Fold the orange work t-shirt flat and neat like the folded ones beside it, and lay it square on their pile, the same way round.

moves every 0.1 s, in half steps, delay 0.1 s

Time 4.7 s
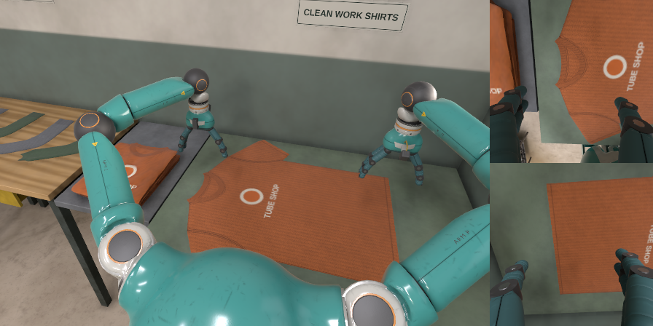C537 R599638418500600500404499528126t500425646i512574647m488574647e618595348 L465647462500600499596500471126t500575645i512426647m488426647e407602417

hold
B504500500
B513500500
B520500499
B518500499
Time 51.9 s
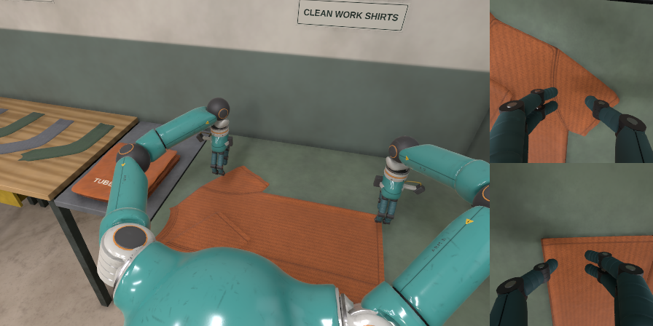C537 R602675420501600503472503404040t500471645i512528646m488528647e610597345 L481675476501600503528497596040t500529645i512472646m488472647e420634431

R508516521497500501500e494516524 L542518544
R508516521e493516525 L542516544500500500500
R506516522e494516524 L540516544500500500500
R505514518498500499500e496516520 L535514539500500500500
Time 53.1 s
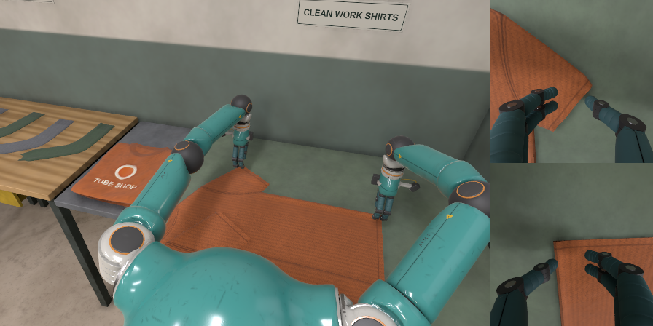C537 R605681428500600500472500404040t500471645i512528646m488528647e608606356 L497681494500600500528500596040t500529645i512472646m488472647e459631430

R498524499 L502526501
R498530499e505514504 L500534500
R498532499500498500500e505516502 L497534501
R497532497e505516504 L497534501499498502500
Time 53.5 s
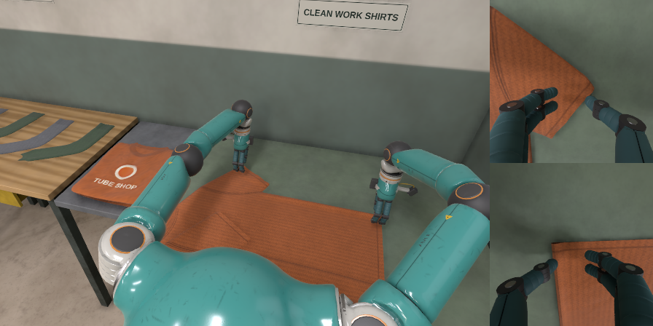C537 R605686428500600500472500404040t500471645i512528646m488528647e608607356 L497687494500600500528500596040t500529645i512472646m488472647e458634430

R496528498e504516506 L500528500
R500514500 L500516500
hold
hold
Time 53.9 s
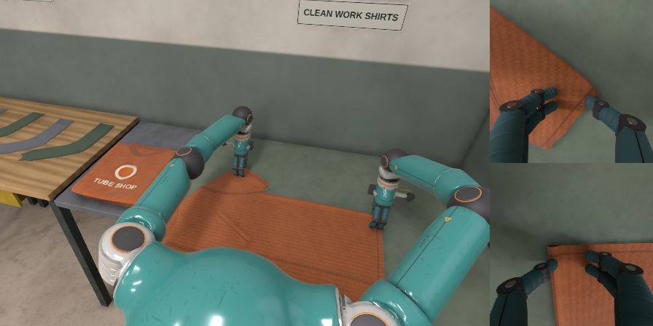C537 R605691428500600500473500404040t500471645i512528646m488528647e609610357 L497692494499600499527501596040t500529645i512472646m488472647e459637430

R500500500
hold
R500502500 L500500500
R500504500 L500504500
R500506500 L500506500
R500506500 L500508500
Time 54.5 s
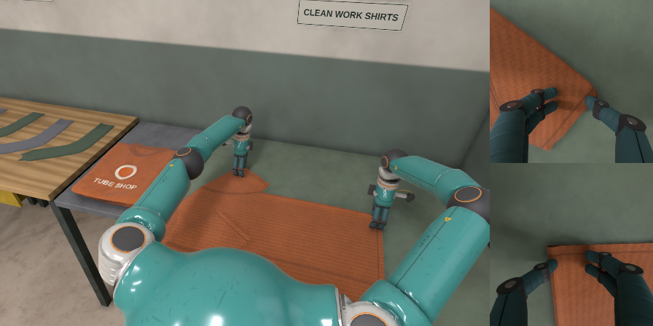C537 R605691428500600500473500404040t500471645i512528646m488528647e609610357 L497692494499600500527501596040t500529645i512472646m488472647e458637430

R500506500 L500508500
R500508500 L500508500
R500508500
R500508500
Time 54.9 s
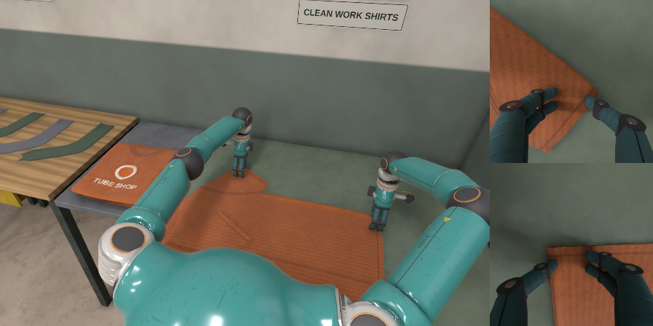C537 R605692428500600500473500404040t500471645i512528646m488528647e609611357 L497693494500600500527500596040t500529645i512472646m488472646e458638430

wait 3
Rt500500501i500501501 L500510500i500500501
Lt500499501
L500510500498500499500
hold
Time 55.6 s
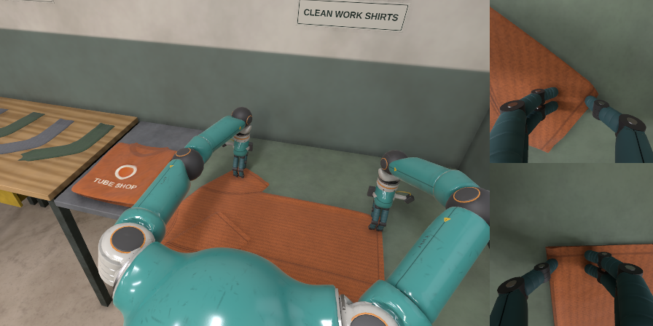C537 R605692428500600500473500404040t500471646i512527647m488528646e609611357 L497693494500600500527500596040t500529646i512472647m488472646e458638430

Rm500501501
Rt500506500i500495500m500496500 L501510498t500494500i500506500m500505500
R499506497m500495500 L500508496
R498508495t500506500i500495500 L498508495t500494500m500505500
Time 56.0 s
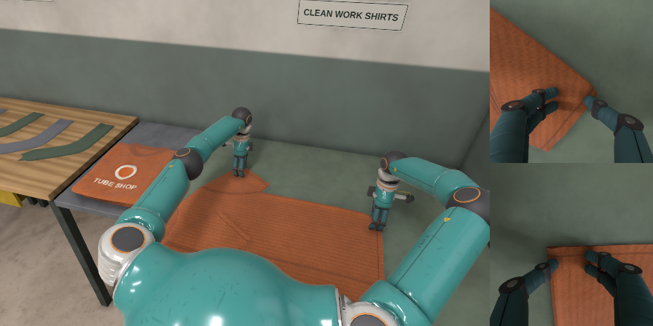C537 R604692428500600500473500404036t500473646i512526647m488526647e609611357 L497693494500600500527500596035t500526646i512474647m488474646e458638430

R499506493t500506500i500495500m500495500 L498508495t500494500i500506500m500505500
R499506493t500506500i500495500m500495500 L498508495t500494500i500506500m500505500
R501506494t500506500i500495500m500496500 L498508495t500494500i500506500m500505500
R501508494t500506500i500495500m500496500 L497510492t500494500i500506500m500505500
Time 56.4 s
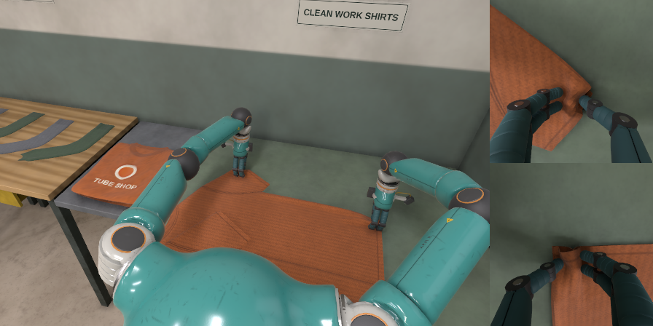C537 R604692426500600500473500404023t500481646i512520646m488521646e610610356 L497693492500600500527500596022t500519646i512481647m488480646e455638431

R499506493t500505500i500496500m500496500 Lt500495500i500506500m500505500
R499506493t500505500i500496500m500496500 L498508495t500495500i500506500m500504500
R500506496t500505500i500496500m500496500 L499508493t500495500i500506500m500504500
R499506493t500505500i500496500m500496500 L497508492t500495500i500506500m500504500
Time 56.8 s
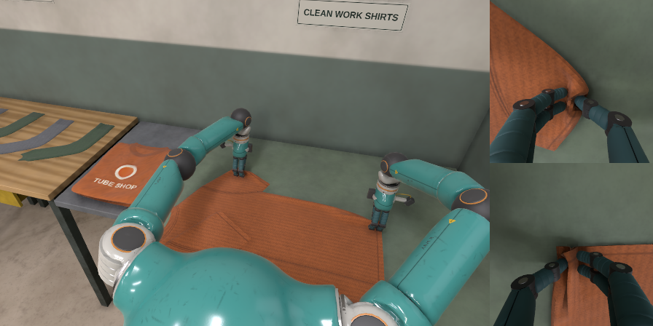C537 R604692425500600500473500404012t500487645i512515646m488516646e610610355 L496693491500600500527500596010t500513645i512487647m488485646e452639432

R499508493t500505500i500496500 Lt500495500i500506500m500504500
R499506493t500505500i500496500m500496500 L498510495t500495500i500506500m500504500
R499506493498500499500t500505500i500496500 L499510493t500496500i500506499m500504500
R499508493t500505500i500496501m500496501 L498508495t500495500i500506499m500504500
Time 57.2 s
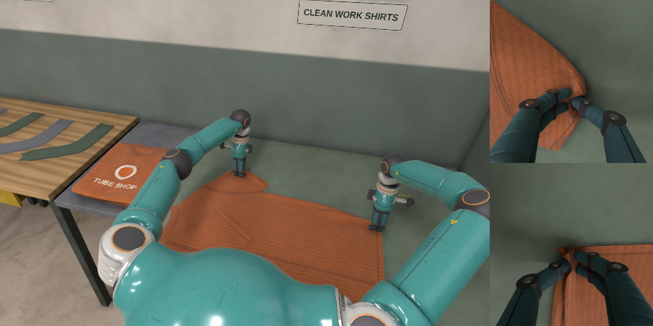C537 R603692424500600500473500404004t500491646i512512646m488513646e611609354 L496693490500600500527500596000t500508645i512492647m488489646e450639432

R500508496t500500499i500496500m500496500 Lt500500499i500506500m500504500
Rt500500499i500494500m500495500 L499510497t500500499m500505500
R501508498i500494499m500494499 Li500502499m500506500
Ri500494500 Lm500506500
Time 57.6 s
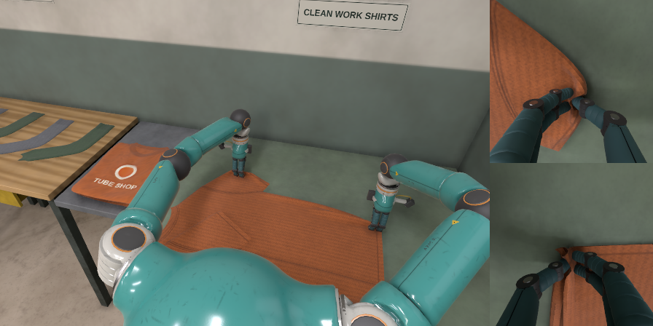C537 R603692423500600500472500404002t500490646i512508647m488510647e611609354 L496693489500600500527500596000t500510646i512495648m488493647e448640432

Rt500502500i500499500m500494500 Lt500499499m500506499
Rt500502499 Lt500493497i500507497m500506497
Ri500500499m500494499 Lt500481490i500517492m500514492
R502508501t500509496i500492497m500494497 Lt500470481i500525486m500522486
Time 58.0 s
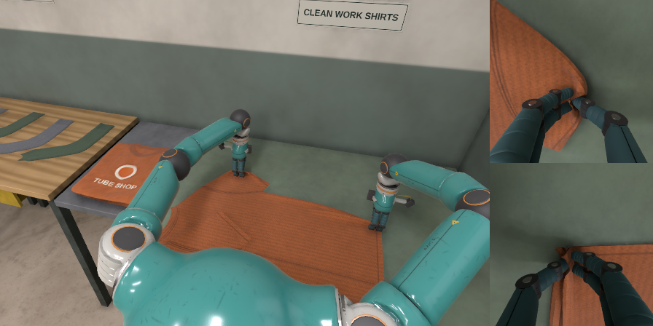C537 R603692423500600500473500404001t500489646i512507647m488507648e611609354 L496693489500600499527501596000t500510645i512496647m488496647e448640432

Rt500521489i500483492m500485492 Lt500468479i500526484m500524485
Rt500531481i500475487m500477487 Li500525485
Rt500533478i500473485m500475485
Rt500532479i500474485
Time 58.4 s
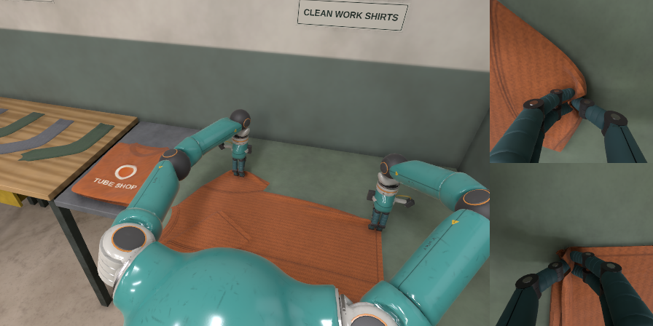C537 R603692423500600500473500404000t500491645i512505646m488506646e611609354 L496693489500600499527501596000t500508645i512497646m488496646e448640432

hold
Rm500476486
hold
R502504501 L500504500
R503500499 L499496497
R503496499 L498488495
R501492498 L498478495
R501488498 L497470492
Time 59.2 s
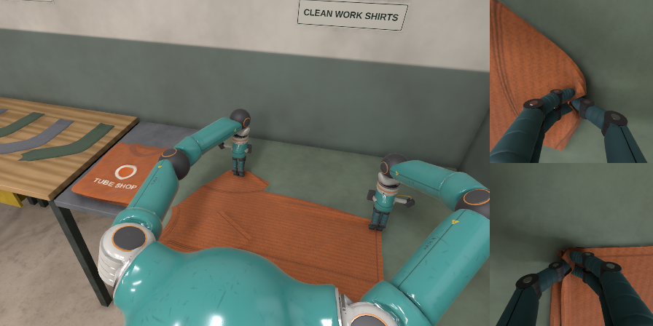C537 R603692423500600500473500404000t500492645i512505646m488505646e611609354 L495692489500600499528501596000t500508645i512497646m488496646e447639432

R502488496 L496466489502500501500
R502488496 L497466488
R500488496503500499500 L496462485503500499500
R498488495504500500500 L495460481503502497500
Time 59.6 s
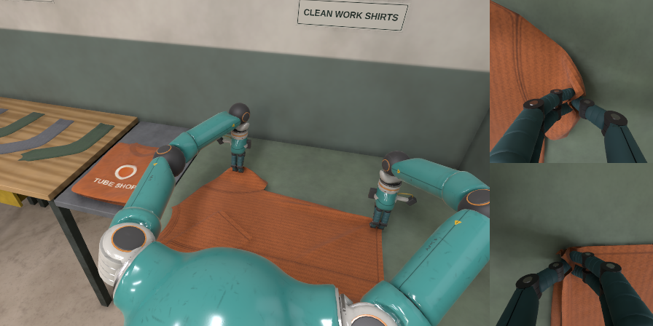C537 R603689423500600500473500404000t500492645i512505646m488505646e611608352 L495685487499600500527500596000t500508645i512497646m488496646e444636433

R499488493505500498500 L494460478505500498500
R499490493505500498500 L493462477504500500500
R499490493504500500500 L493462475503500499500
R499490493504502500500 L493464475505500498500
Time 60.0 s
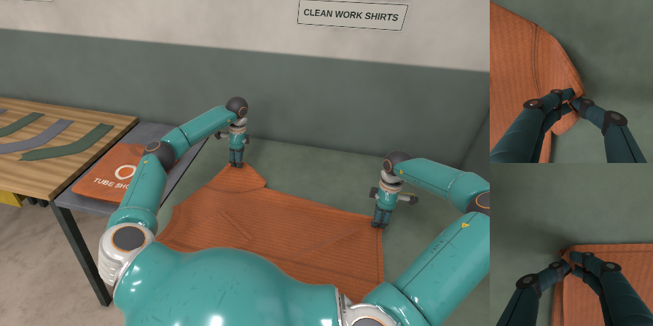C537 R603687421501600503473504404000t500492645i512505646m488505646e613606349 L493676482500600504528496596000t500508645i512497646m488496646e437633433

R499492493505500498500 L492468473505500498500
R497492492508500497500 L491472470505500498500
R498494490508500497500 L491474470507500499500e465480496
R498494490507500499500 L490474467507500499500e464474493
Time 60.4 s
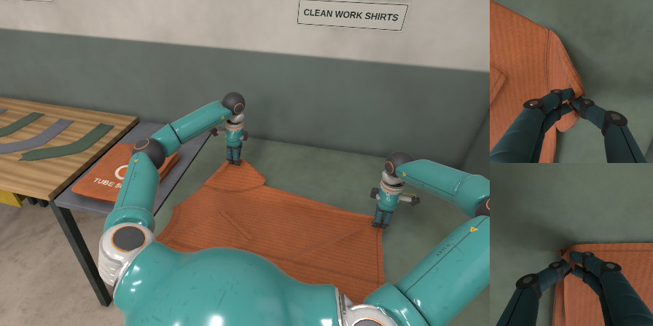C537 R603685420503600508472508404000t500492645i512505646m488505646e615605345 L492668476502600508528492596000t500508645i512497646m488496646e430631432

R498494490507500499500 L489474465506500496500e462482492
R497492492509500500500 L490476463506500496500
R498498490507500499500 L490484463505500498500
R497494492508500497500 L491480466507500499500
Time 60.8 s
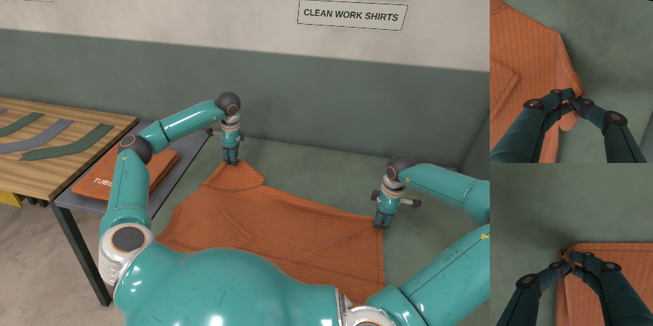C537 R602684418504599514472514405000t500492645i512505646m488505646e617605340 L489663468504599514528486595000t500508645i512497646m488496646e422627431

R497498492505500498500 L491486470505500498500
R499498493505500498500 L492490474505500498500
R500500496 L494492478
R500500496503500499500 L496494483
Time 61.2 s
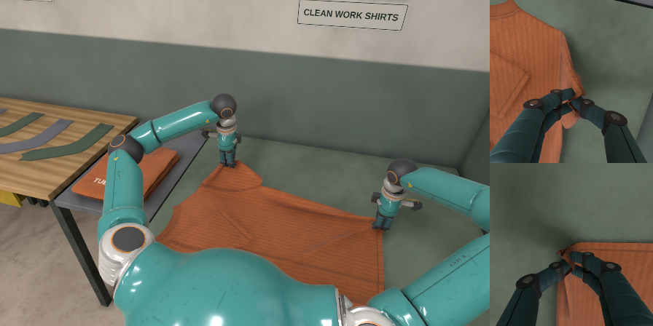C537 R602683416506598519473520406000t500492645i512505646m488505646e619605336 L487660462505598519527480594000t500508645i512497646m488496646e416626429

L500498491500500500500
L499500497
hold
hold
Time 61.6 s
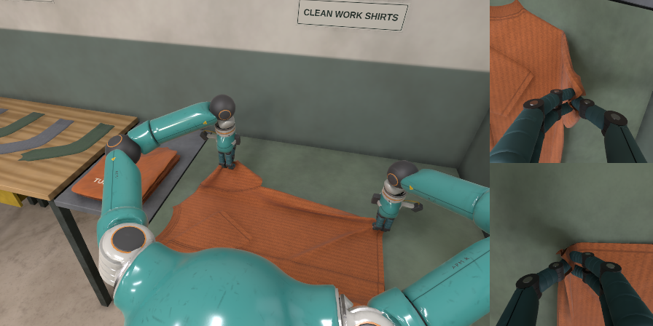C537 R602683416506598520473521406000t500492645i512505646m488505646e619605335 L487659459505598520527480594000t500508645i512497646m488496646e415625429

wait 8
R501500503 B499500500
R502500505 B497500500
R502500510 B495500500
R503500512 B493500500
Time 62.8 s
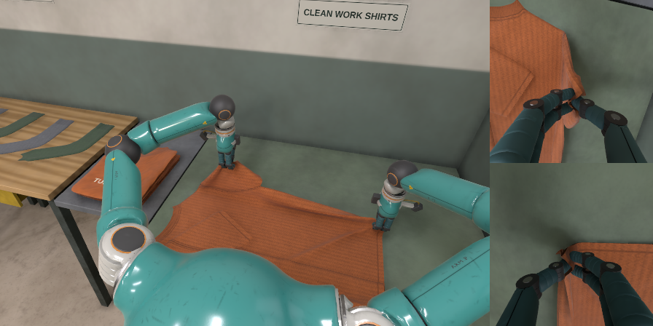C537 R602683416506598520473521406000t500492645i512505646m488505646e619605335 L487659459505598519527480594000t500508645i512497646m488496646e415625428

R506500516 B491500500
R507500518 B490500500
R507500523 B488500500
R507498525 B487500500
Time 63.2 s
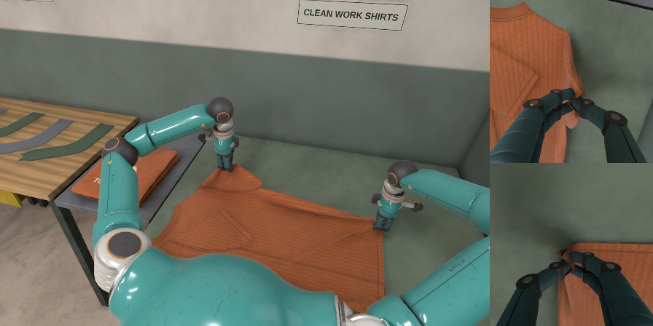C537 R602683416506598520473521406000t500492645i512505646m488505646e616605335 L486659455505598519527480594000t500508645i512497646m488496646e414625425

R506498527 B486500500
R507500529 B485500500
R509502530 B485500500
R511500531 B485500500
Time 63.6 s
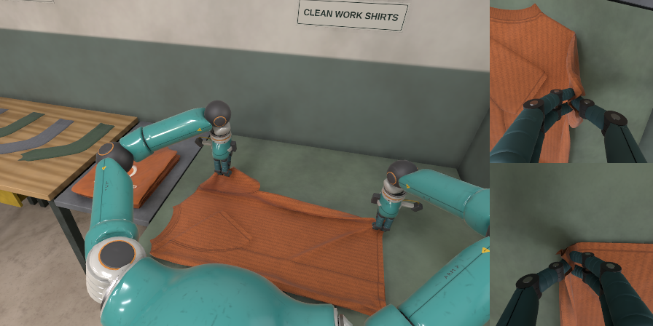C537 R602683416506598520473521406000t500492645i512505646m488505646e612605334 L484659449505598519527480594000t500508645i512497646m488496646e412625419

R510500528 B485500500
R510500528 B484500500
R508500527 B485500500
R507500525 B486500500
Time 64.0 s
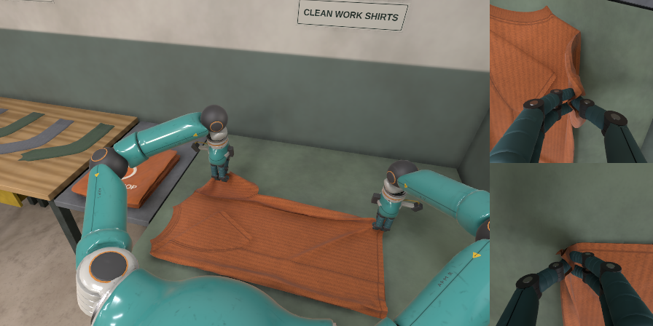C537 R602683416506598520473521406000t500492645i512505646m488505646e607605333 L482659443505598519527480594000t500508645i512497646m488496646e410625412

R508500526 B487500500
R507500523e494512519 B489500500
R505500519 B491500500
R504502517 B492500500
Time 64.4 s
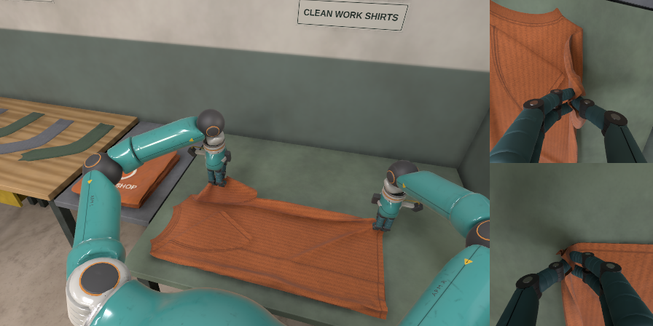C537 R602682416506598520473521406000t500492645i512505646m488505646e603607332 L480659437505598519527480594000t500508645i512497646m488496646e409625407

R503500512 B494500500
R504500506 B496500500
R502500505 B498500500
hold
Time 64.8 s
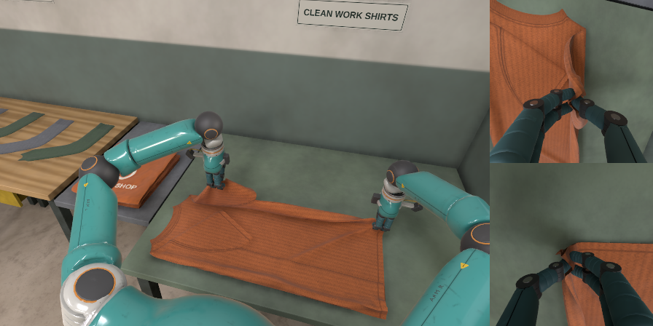C537 R602682416506598520473521406000t500492645i512505646m488505646e601608332 L480659434505598519527480594000t500508645i512497646m488496646e408625404

hold
hold
hold
hold
R499500497503500499500 L499502493503500499500
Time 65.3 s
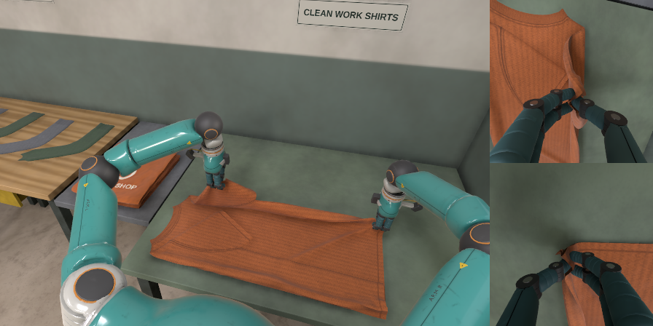C537 R602683416506598520473521406000t500492645i512505646m488505646e601608332 L480659434505598519527480594000t500508645i512497646m488496646e408625404

R497500492505500498500 L497506486505500498500
R497500488508500497500 L494508480507500499500
R497500486510500498500 L492510474507500499500
R496500485512500499500 L492512473508500497500
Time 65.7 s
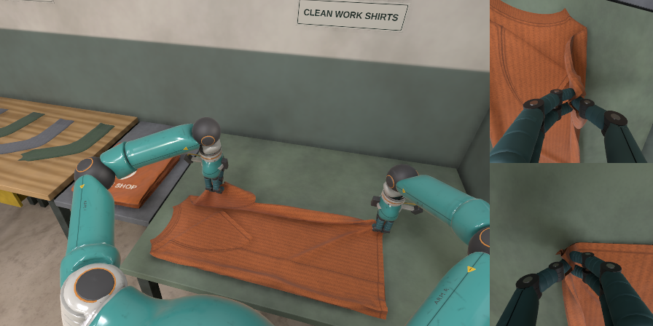C537 R601683415508597523473525407000t500492645i512505646m488505646e603607329 L479660432506597523527477593000t500508645i512497646m488496646e405626403

R496500485512500497500 L492512473508500497500
R496500485512500497500 L492510473508500497500
R494502484510500498500 L492510473508500497500
R496502485510500498500 L492510473508500497500
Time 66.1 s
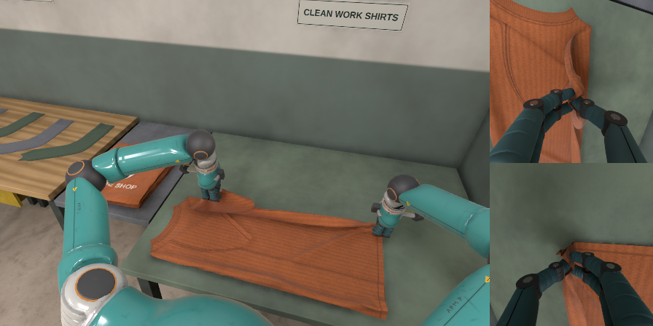C537 R600683411510594533474535410000t500492645i512505646m488505646e606605322 L477663425508595530526469591000t500508645i512497646m488496646e400627402

R496500485510500498500 L492512473508500497500
R494500489510500498500 L494510478507500499500
R495500491507500499500 L496506483505500498500
L497504492503500499500
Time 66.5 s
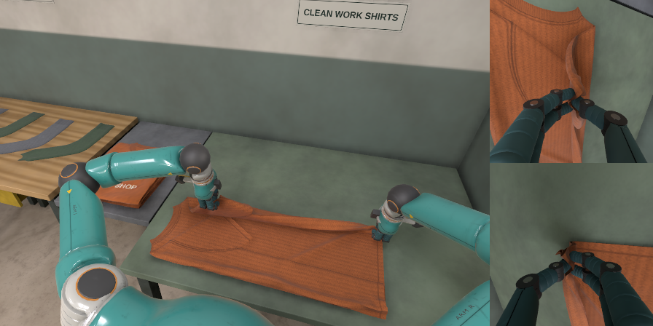C537 R599683409511591539475541412000t500492645i512505646m488505646e609605317 L476665420510593535526464590000t500508645i512497646m488496646e397627400

hold
R500502500500500500500
hold
hold
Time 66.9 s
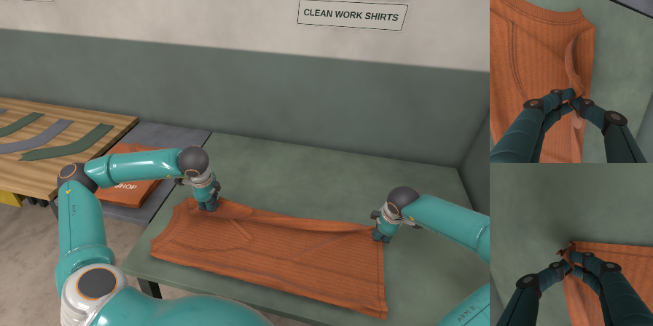C537 R599683408512591540475542413000t500492645i512505646m488505646e609605316 L475665419511593536526463589000t500508645i512497646m488496646e396627400

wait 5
L501500498
R501500498503500499500 L500506496502500501500
R500500496 L498510490504500500500
R501502494505500498500 L496516485505500498500
R499504493507500499500 L495520482505500498500
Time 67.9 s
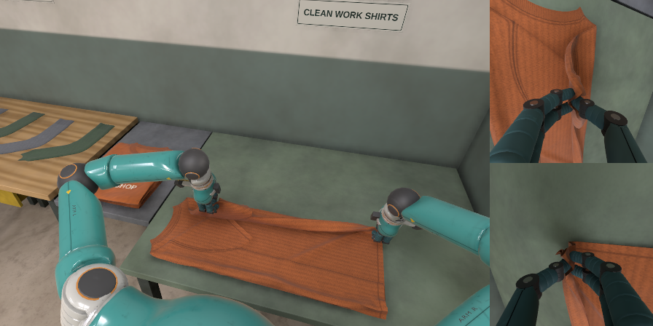C537 R599683408512590542475543413000t500492645i512505646m488505646e610605315 L475667418510592537526461588000t500508645i512497646m488496646e396628400

R497504492507500499500 L496524483507500499500
R500504491508500497500 L495526482507500499500
R500504491508500497500 L495528482507500499500
R497504492507500499500 L496528483508500497500
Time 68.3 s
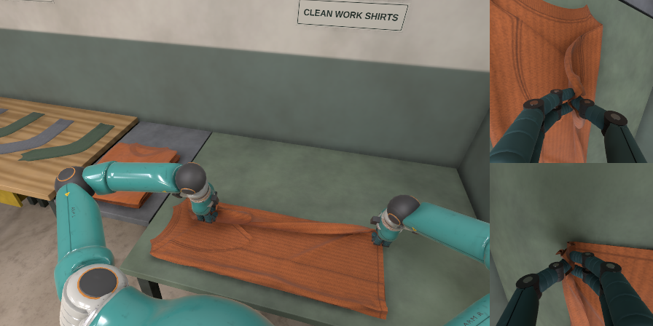C537 R599684406513588546476548416000t500492645i512505646m488505646e611606312 L474672414512590542525457586000t500508645i512497646m488496646e394630399

R497506492507500499500 L496530485
R497506492505500498500 L495530487
R497506492505500498500 L497530488e496508498
R499506493505500498500 L498530490
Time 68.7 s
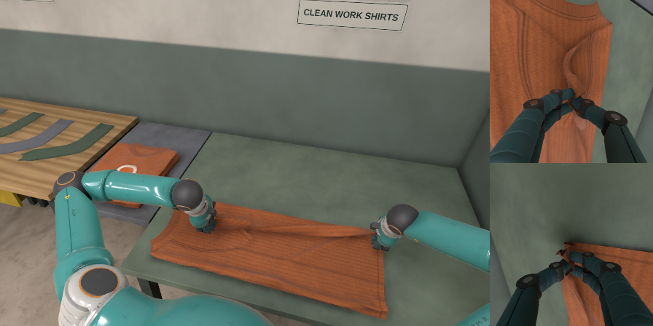C537 R598685404515585551477553418000t500492645i512505646m488505646e613606310 L473678411513588545525453585000t500508645i512497646m488496646e392633398

R499508493505500498500 L498528490
R498506495504500500500 L498526490
R498504495504500500500 L499522493
R500504496 L499518497
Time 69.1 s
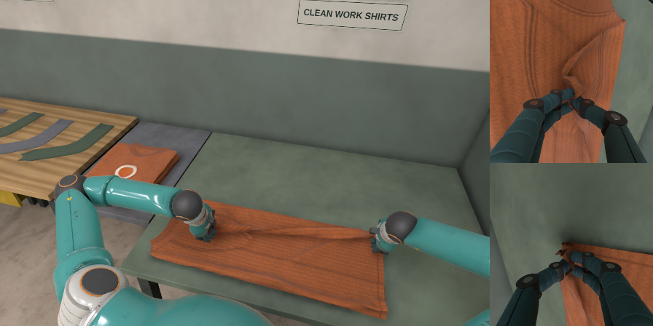C537 R598686403516583554477556421000t500492645i512505646m488505646e614607308 L472684409513588545524453585000t500508645i512497646m488497646e392636398

hold
L500502500
R500500500
hold
Rt500530480i500475486m500477487 Lt500470481m500523487
Rt500520487i500486491m500487492 Lt500481488i500513492m500512492
Rt500497497i500506498m500507498 Lt500502498i500492499m500492499
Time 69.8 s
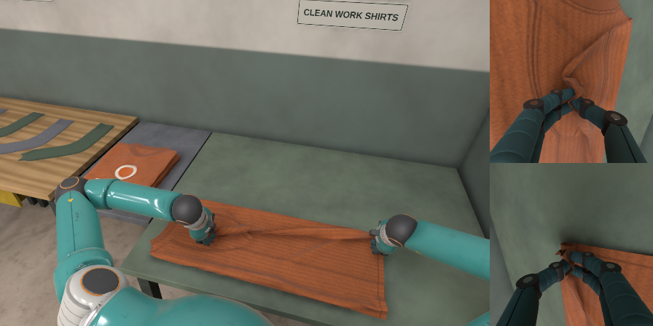C537 R598687402516582555477557421000t500492645i512505646m488505646e614608307 L472687408513588545525453585000t500508645i512497646m488496646e392637398

Rt500481501i500521501m500521501 Lt500519501i500477501m500478501
Rt500477501i500523501m500523501 Lt500523502i500474501m500475502
Rt500480502i500520501 Lt500519502i500479501m500480501
Rt500492501i500508500m500508501 Lt500508500i500491500m500491500
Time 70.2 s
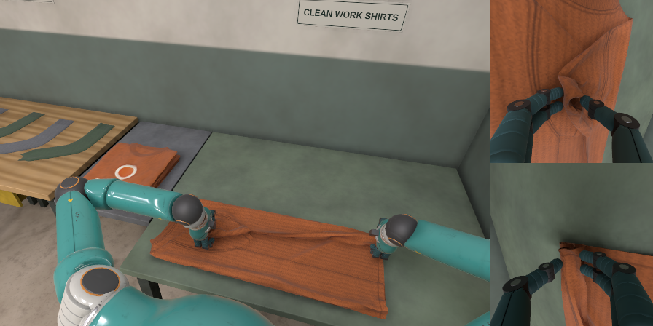C537 R598687402516582555477557421032t500475645i512523647m488524646e614608307 L472687408513588545525453585032t500525646i512477647m488476647e392637398

Lt500501500i500498500m500498500
Rt500501500
Rm500499500
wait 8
R501500503495500502500t500495500i500505500m500505500 L500500500495500502500t500505500i500495500m500495500
R501500503488500503500 L501500503489500504500
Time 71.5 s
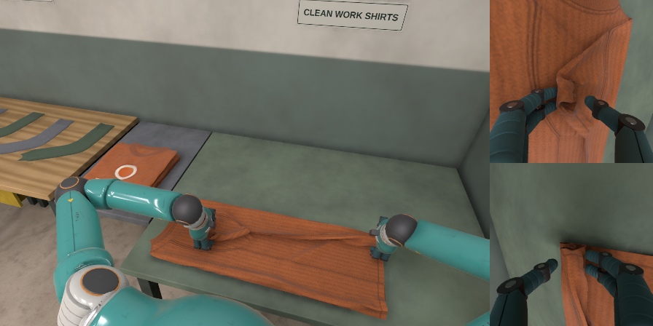C537 R598687402516582555477557421040t500471645i512528646m488528647e614608307 L472687408513588545525453585040t500529646i512472647m488472647e392637398

R500500504483500504500 L503500503485500504500
R501500507481500505500 L503500503480500506500
R503498508475500507500 L502500505474500508500t500501500
R503500508470500509500 L504500506471500507500
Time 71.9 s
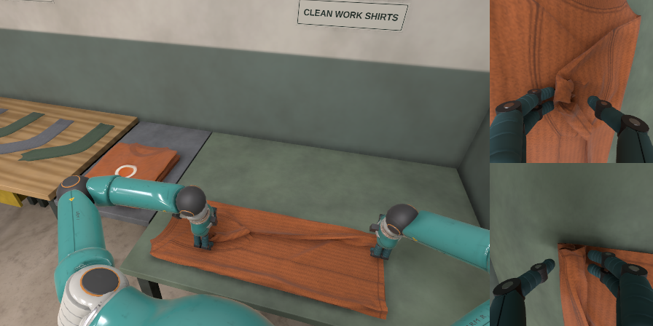C537 R598687403514587547476549416049t500466645i512532646m488532647e612606312 L473687409510593537526462589049t500533646i512468647m488468647e393637399

R501502507468500508500 L505500504470500509500
R499502506470500509500 L503502503470500509500
R500502504470502509500 L503502503470500509500
R501504503472502510500 L503502503470500509500
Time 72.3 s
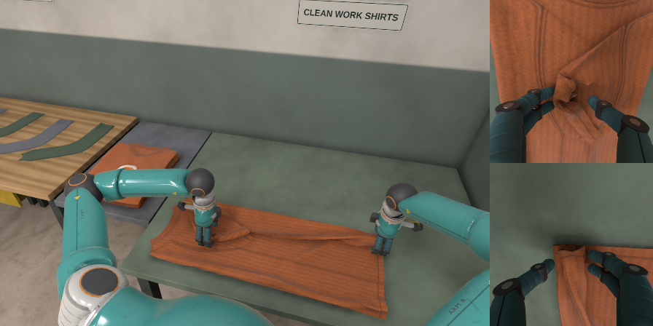C537 R598687404507597524473525407050t500466645i512533646m488533647e606605322 L473687409503599512528487595049t500534646i512467647m488467647e397637401

R501504503473500508500e481522544 L502502501470500509500
R499504502473498506500e486536542 L502504501471500507500e525502509
R496504505478498506500e499556532 L502504501475500507500
R499502502484500506500e512568518 L502502501482500507500
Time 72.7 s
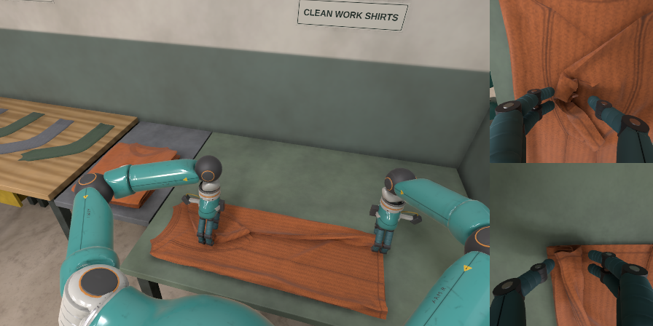C537 R598688404502600505472505404050t500466645i512533646m488533647e602609331 L474687409497600492528508596050t500534646i512467647m488467647e402638403

R503504497490502502500e515562505 L502502501484500506500
R503500497496502500500e515552500 L501502498485500504500
R499498493495502502500e510542498 L497502492490500502500e504506502
R497498486495500502500e508526497 L495500487495500502500
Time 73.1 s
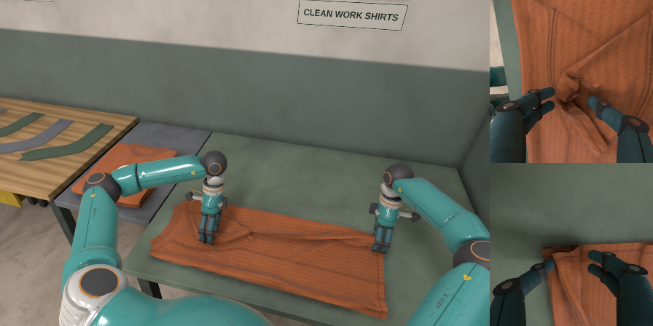C537 R598689404499600494473494404050t500466645i512533646m488533647e605623334 L474688409493597477527524593050t500534646i512467647m488467647e406639404

R495498482493500501500 L494498478495500502500
R494500480493500501500 L493500471495500502500
R492500474492500503500e504486495 L491500466495500502500
R491500470492500503500e507478490 L491498466494500499500
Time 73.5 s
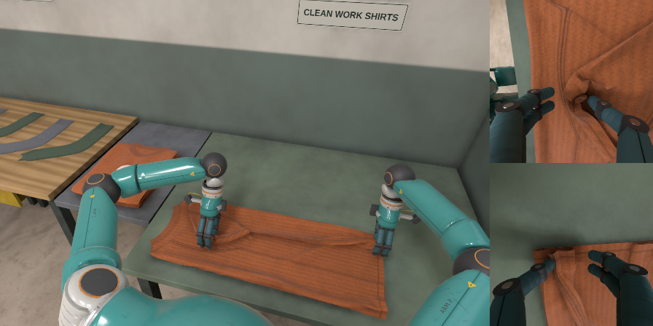C537 R597688401497599489472489405050t500466645i512533646m488533647e606626333 L473688405491596472527529592050t500534646i512467647m488467647e405639404

R491498470493500501500e507482490 L491498466494500499500
R490500472492500503500e504484491 L493498466495500502500e495498498
R492502474492500503500e501484492 L491502470
R493500475493500501500 L492500473
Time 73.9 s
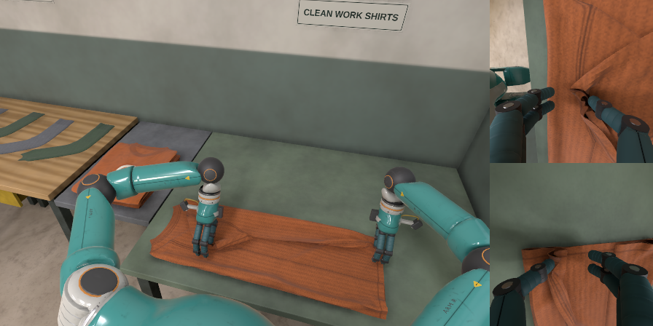C537 R595688393495598483473482406050t500466645i512533646m488533647e607622330 L471687396490594468527533590050t500534646i512467647m488467647e403639403

R493498477493500501500 L492498473
R493498477495500502500 L491500470
R493498475495500502500e504488491 L491500470
R493498475492500503500e501486492 L492498473
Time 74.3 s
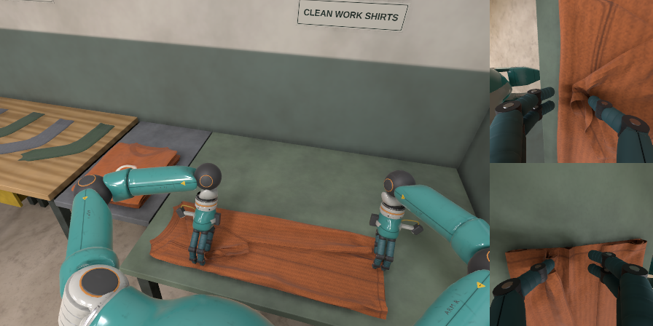C537 R593688388494597478473477406050t500466645i512533646m488533647e608620328 L469687390490594468527534590050t500534646i512467647m488467647e400639402

R493498475492500503500e501488492 L492498473
R493498475495500502500e505492489 L492496474
R494494480496500500500e503488488 L494492478
R495492482496500500500 L496490483
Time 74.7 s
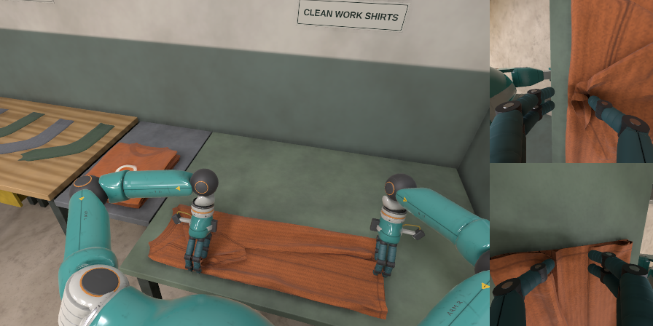C537 R592688383492596473473472408050t500466645i512533646m488533647e609617326 L467687384490594468526534590050t500534646i512467647m488467647e398639401

R496494485 L497492488
R497498488497500501500 L498494490
L498496495
hold
